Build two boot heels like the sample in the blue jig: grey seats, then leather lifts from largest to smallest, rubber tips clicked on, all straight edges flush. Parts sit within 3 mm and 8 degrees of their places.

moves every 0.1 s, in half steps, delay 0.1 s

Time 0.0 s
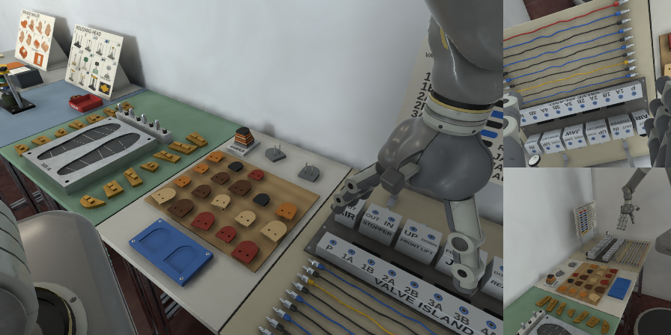C538 R557589319500600500444500583152t500408676i530590678m500590678r470590678e480462295

hold
R500494500
R500484500e500484500
R500468500e502466501
R500456500e500456500
R500448500e495456497
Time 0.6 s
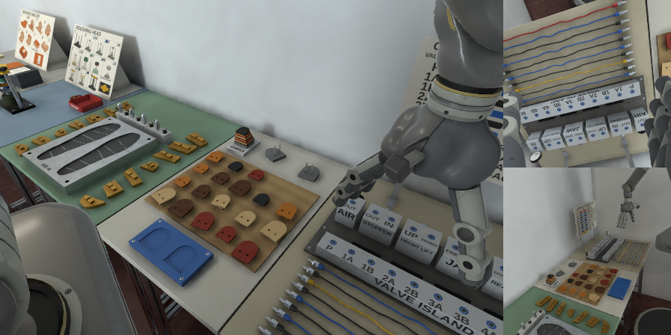C538 R557584319500600500444500583152t500408676i530590678m500590678r470590678e480458295

R500452500e497458498
R500458500e500460500
R500460500e500460500
R500460500e500460500
R498462499e502460501
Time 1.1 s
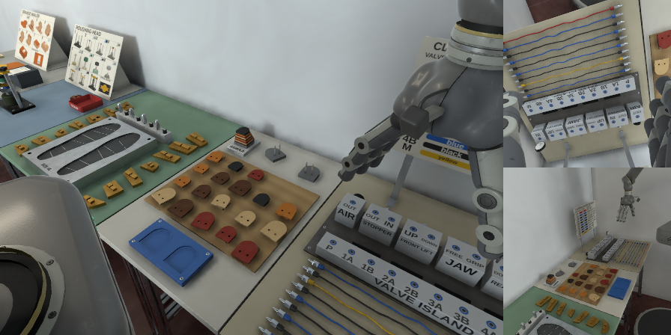C538 R557571319500600500444500583152t500408676i530590678m500590678r470590678e480447294

R500462500e502460501
R500468500e505462503
R500484500e507474504
hold
hold
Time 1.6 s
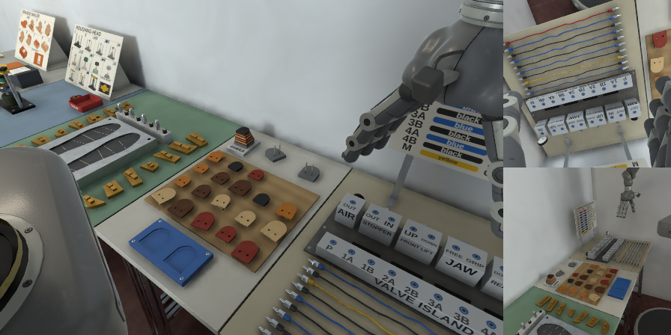C538 R557564319500600500444500583152t500408676i530590678m500590678r470590678e480437295

hold
hold
R500500500t500501500i500499500m500499500r500499500
R489514505501500498500t500509500i500491500m500491500r500491500
R475530512t500512500i500488500m500488500r500488500
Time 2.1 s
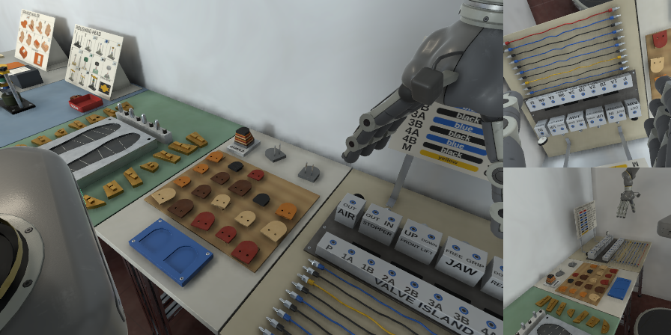C538 R557564320500600500444500583152t500408676i530589678m500589678r470589678e481437295

R457548522502500497500t500511499i500489499m500489499r500489499
R447562530504500493500t500508499i500490499m500490499r500490499
R439574531504500493500t500507500i500489500m500489500r500489500
R436578532504500493500t500507500i500488500m500488500r500488500
R439574531504500493500t500507500i500488500m500488500r500488500
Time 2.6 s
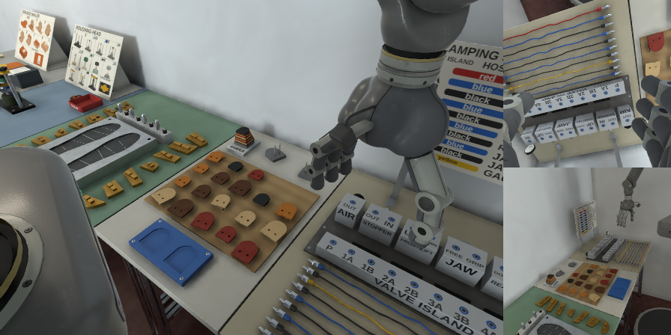C538 R543580326504600503444500583124t500423676i530571678m500571678r470571678e480437298

R444566527504500493500t500507500i500488500m500488500r500488500
R457550522t500508499i500488500m500488500r500488500
R470534516504500498500t500508499i500488500m500488500r500488500
R486518507t500509499i500488500m500488500r500488500
Rt500510500i500488500m500488500r500488500
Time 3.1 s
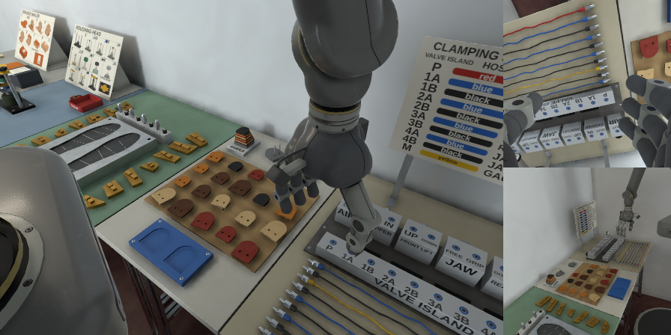C538 R532595333509599506444500583096t500434676i530553678m500553678r470553678e482440305

Rt500511500i500495500m500495500r500495500
Rt500511500i500495500m500495500r500495500
Rt500511500
Rt500512500
Rt500504500i500497500m500497500r500497500
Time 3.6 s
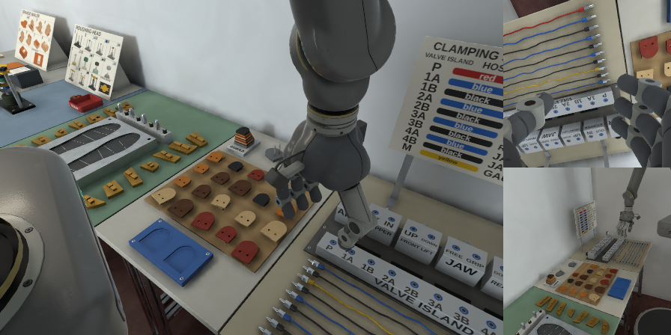C538 R532595333509599506444500583072t500448676i530544678m500544678r470544678e482440305

Ri500499500m500499500r500499500 B500500501
Rt500503500i500498500m500498500r500498500 B499500505
Rt500515498i500493499m500493499r500493499 B499500512
Rt500501500i500499500m500499500r500499500 B498500520
R499500502t500501500i500502500m500502500r500502500 B497500528
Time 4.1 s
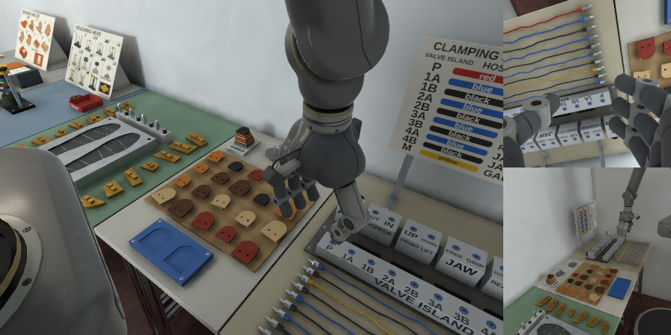C538 R530595335508599506442500582058t500458675i530539678m500539678r470539678e482440305

B496500534
R497498501 B495500541
B495500547
B494500553
B494500558
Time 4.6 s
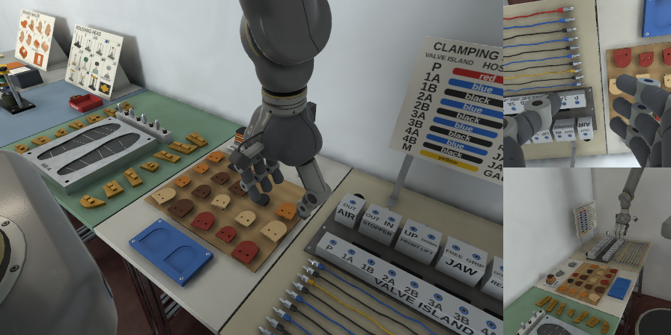C538 R516595347507599507431500572063t500456676i530542678m500542678r470542678e474440310

B493500563
R499500502 B492499568
B492499572
R498500499 B492499575
B491499577
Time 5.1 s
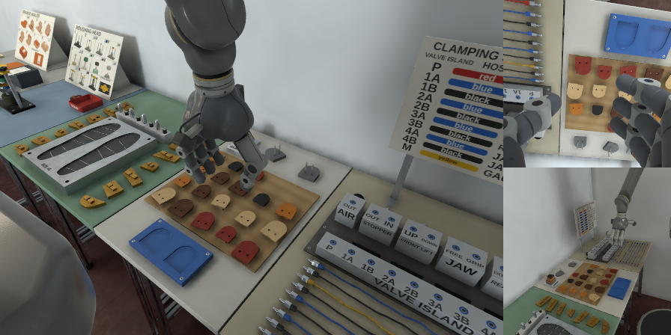C538 R489595362505599509415500552063t500456676i530542678m500542678r470542678e458440316

B491499580
B491499581
B491499582
R500500500 B491499582
B491499582
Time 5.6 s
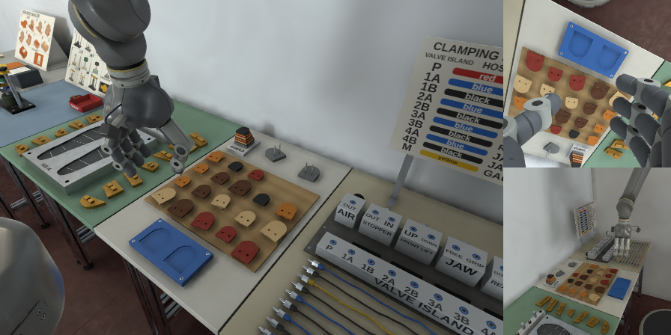C538 R453595370502599510403500523063t500456676i530542678m500542678r470542678e438440317

B491499581
B491499579
B491499576
B492499574
B493499570
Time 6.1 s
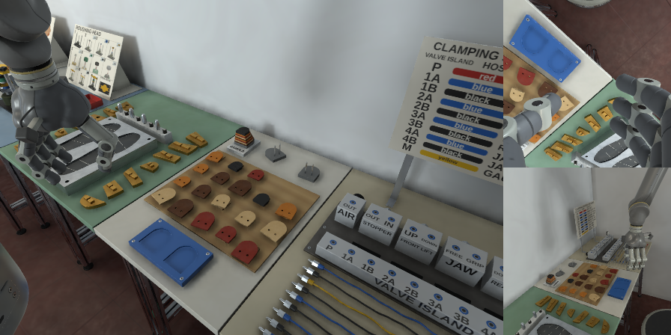C538 R417595367499599510400500493063t500456676i530542678m500542678r470542678e418440311

B493499567
B493499561
B494499556
B494499551
R502500501 B495499545
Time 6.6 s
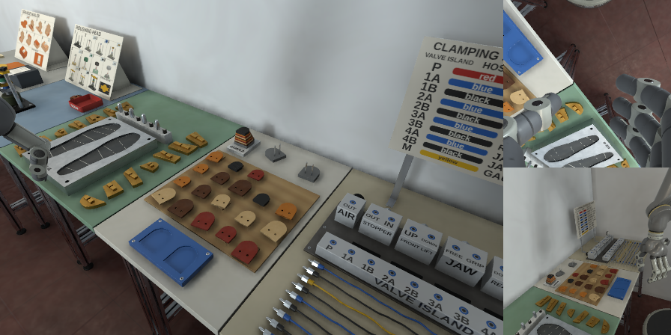C538 R390595357497599510405500469063t500456676i530542678m500542678r470542678e405440303

B496500539
B497500532
B497500526
R502500501 B498500519
B499500511
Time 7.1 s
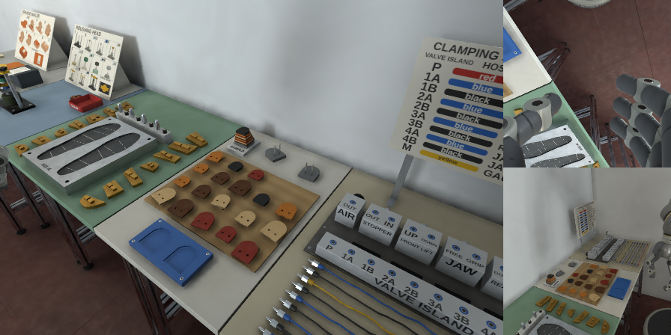C538 R377595349495599509410500457063t500456676i530542678m500542678r470542678e398440297

B501500504
B509500501
B522500500
B535500502
B546500503
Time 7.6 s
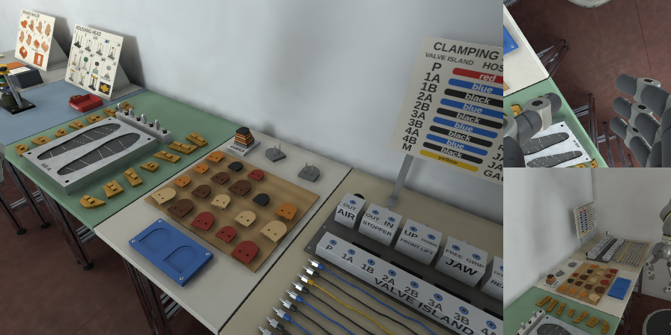C538 R374595354495599510410500456063t500456676i530542678m500542678r470542678e395440300

B555500503
B559500502
B559500502
B555500502
B548500501
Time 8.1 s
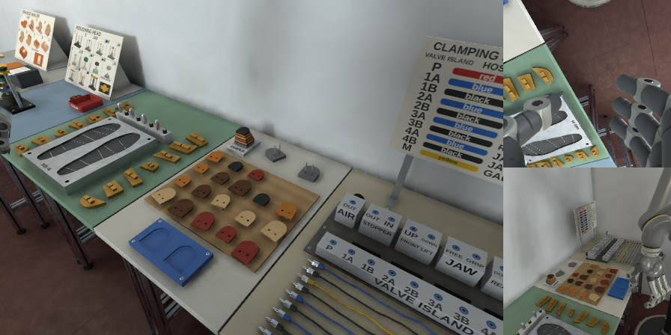C538 R360595382495599509410500456063t500456676i530542678m500542678r470542678e382440326

B538500501
B525500501
B511500500
B503500494
B501500484
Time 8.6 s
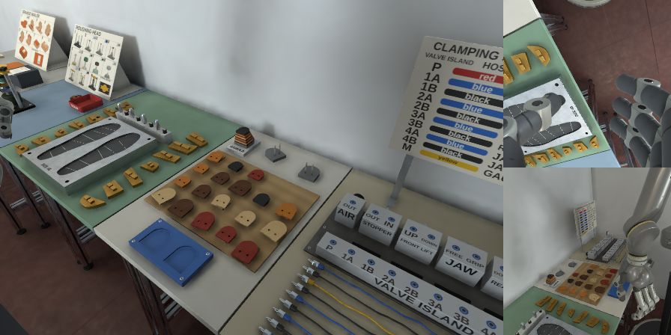C538 R353595394495599509410500455063t500456676i530542678m500542678r470542678e374440342

B502500474
R501502506 B503500465
B504500456
R503498499 B505500448
B506500441
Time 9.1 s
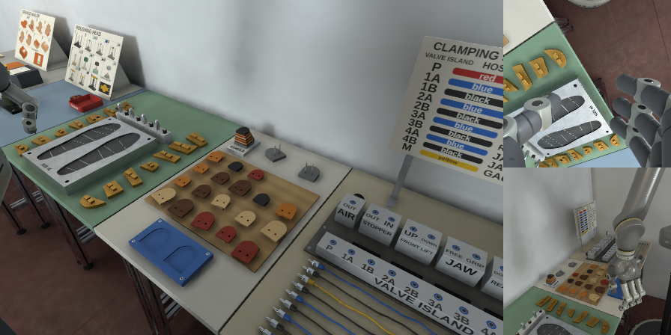C538 R366595402496599510406500467063t500456676i530542678m500542678r470542678e379440347

B507500435
R502502501 B508500430
B508499425
B508499422
B508499422
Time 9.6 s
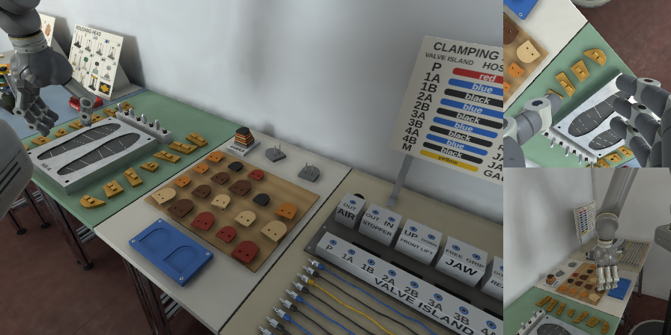C538 R396595413499599510400500493063t500456676i530542678m500542678r470542678e393440356

B509499423
B509499423
B508499425
B507499429
B507499435
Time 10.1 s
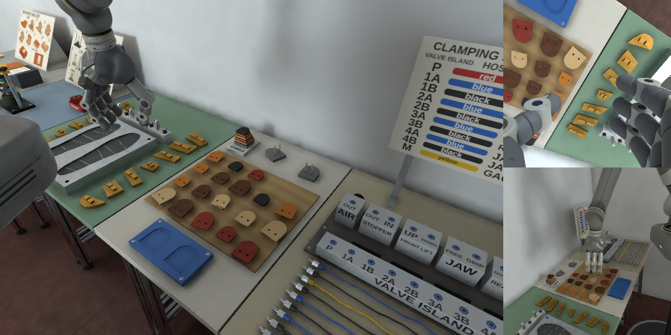C538 R430595416502599510403500522063t500456676i530542678m500542678r470542678e412440362

B506499442
B505500449
B504500457
R498498499 B504500465
B503500475
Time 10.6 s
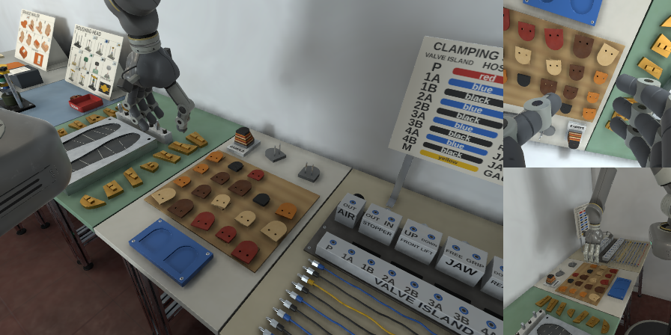C538 R454595412504599510409500541063t500456676i530542678m500542678r470542678e425440362

B501500485
R497500501
hold
hold
hold
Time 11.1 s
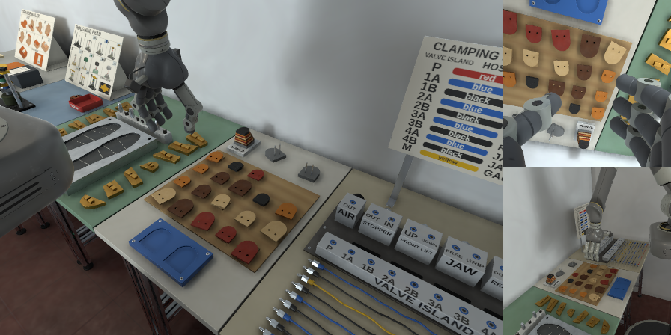C538 R457595410504599510411500545063t500456676i530542678m500542678r470542678e428440362

hold
hold
R512508510500494500500
R527518525501486498500
R542530538501480498500
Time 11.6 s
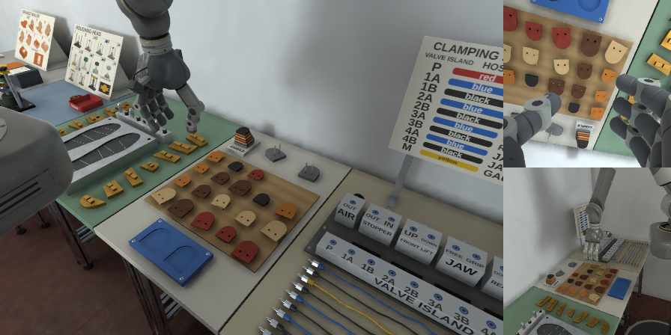C538 R459596412504599510409500542063t500456676i530542678m500542678r470542678e429441363

R553536547501474496500
R563542554501470496500
R567544559502468497500
R570546561503466495500
R570546561502466494500
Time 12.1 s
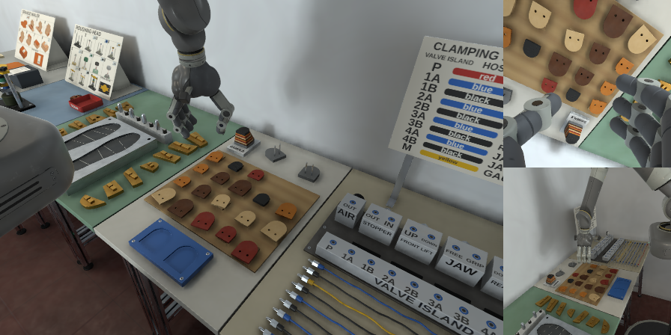C538 R475607426505599511401503516063t500456676i530542678m500542678r470542678e443452374

R567546561502466494500
R569546562503466495500
R570546561503466495500e551566529
R570546561503468492500e544570527
R567548561503468492500e548574522
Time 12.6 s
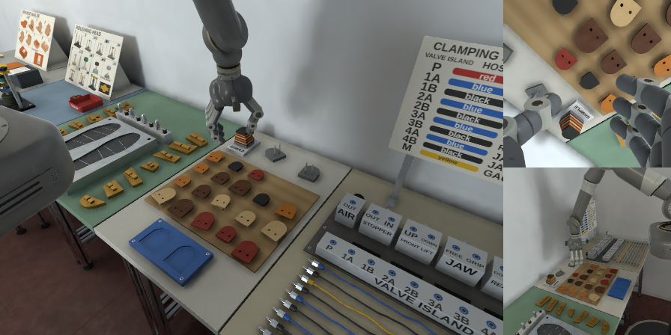C538 R494620444505599513402507483063t500456676i530542678m500542678r470542678e459470384

R567546561503466492500e547578519
R570546561503466492500e545582515
R569546562502468494500e543588511
R566546560502472494500e544594505
R561544557503476495500e543598500
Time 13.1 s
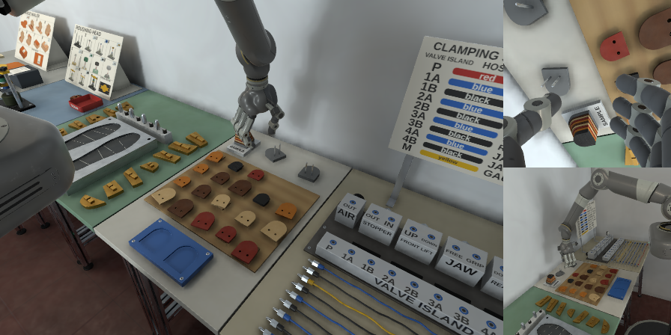C538 R513633461506599515412512454063t500456676i530542678m500542678r470542678e472493389

R560542551503484495500e533600500
R554538545502490497500
R539532535
R526522527
R513510513
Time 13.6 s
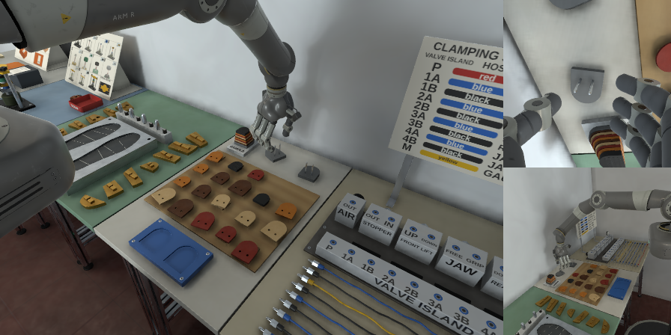C538 R526644473506598516418514444063t500456676i530542678m500542678r470542678e479520390

R504502505
hold
R499500502501500498500
hold
hold
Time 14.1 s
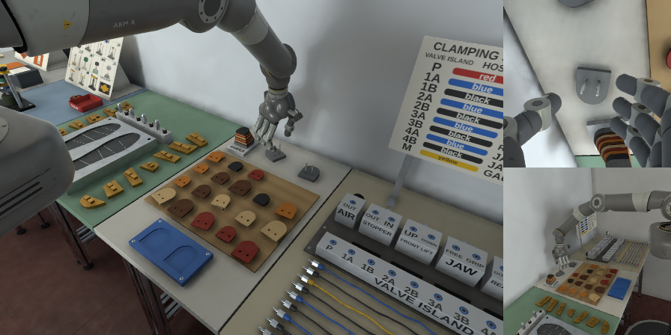C538 R527645474507598517418515444063t500456676i530542678m500542678r470542678e478524391

R500514500
R500528500
R500536500500502500500
R503534502
R500534500500502500500
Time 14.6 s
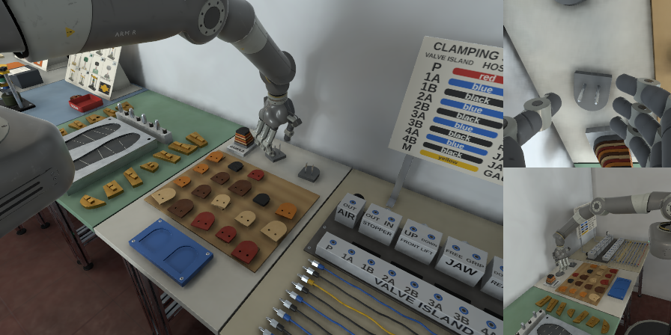C538 R527651474507598517418515445063t500456676i530542678m500542678r470542678e478529391

R500528500
R502516501
hold
hold
hold
hold
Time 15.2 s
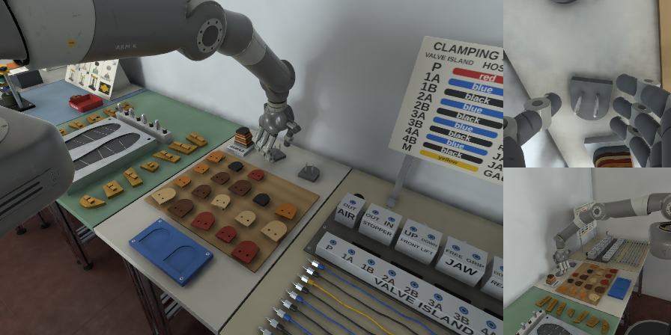C538 R527656475507598517418515445063t500456676i530542678m500542678r470542678e477536392

Rt500519500m500490501
Rm500491502
Rm500491502
Rm500490501
Rm500488500
Rm500487499
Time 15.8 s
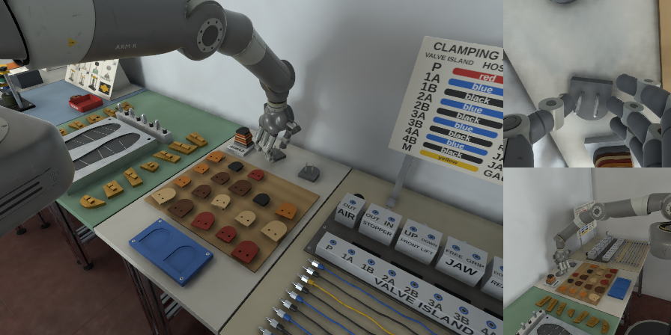C538 R527656475507598517418515445036t500474676i530542678m500532680r470542678e477536392

Rm500487498
Rm500487498
Rt500502500m500486497
Rt500504500m500485496
Rt500507499m500484494
